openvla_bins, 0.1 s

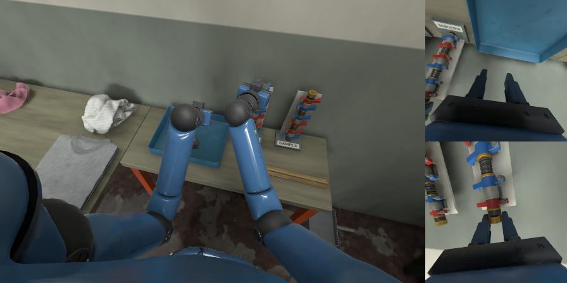R 176 -196 708, 48 -54 70, -87 -40 29, 27. L -34 -98 746, 17 -16 97, -97 -20 14, 40. Base. Camera 756, 0 -57 -82

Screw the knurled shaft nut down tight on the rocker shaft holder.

128 128 128 128 130 131 44 128 128 128 128 128 128 109 128 128 128
